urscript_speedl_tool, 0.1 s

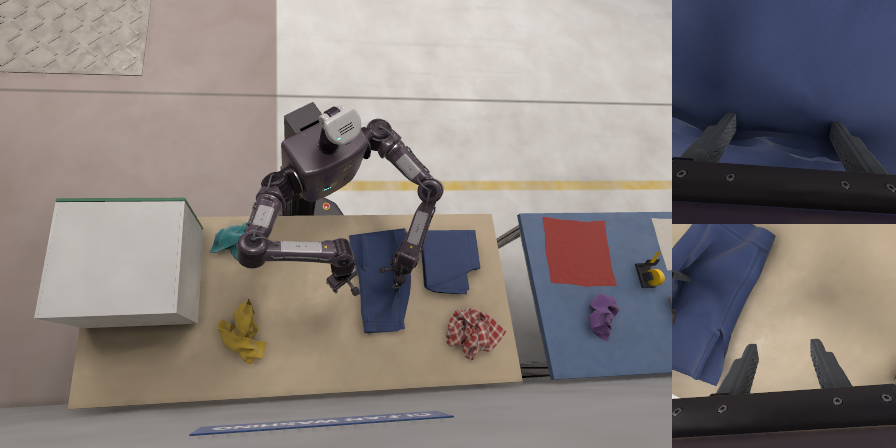R 189 1574 304, 11 98 -13, -79 1 -61, 55. L 464 1844 408, 0 100 0, -5 0 100, 99. Base. Camera 2686, 10 94 33, 99 -10 0

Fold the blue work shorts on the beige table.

speedl(in_tool([0.000, 0.000, 0.000, 0.00, 0.00, 0.00]), a=5) # right
rq_move(129) # right
speedl(in_tool([-0.023, -0.001, -0.004, 0.00, 0.00, 0.00]), a=5) # left
rq_move(26) # left
set_base([0.000, 0.000, 0.00])
